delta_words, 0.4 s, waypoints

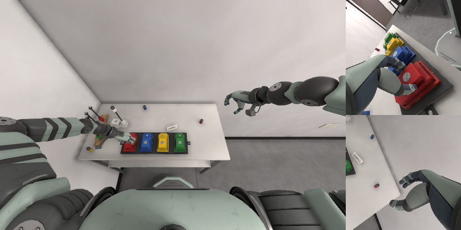R 270 423 326, 0 100 0, -42 0 91, 43, tips 13 11 104, 20 67 106, 6 67 105, -8 34 55. L -278 693 259, 3 100 -1, -100 3 -2, 38, tips 13 -13 104, 20 -64 105, 5 -64 105, -8 -36 47. Base. Head 0 56. Camera 1554, 0 83 56, 100 0 0

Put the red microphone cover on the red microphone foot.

R away 1 open 1t500500500i500500500m500500500r500500500 L down 3 tipaway 0 close 13t500501500r500500500 B500500500
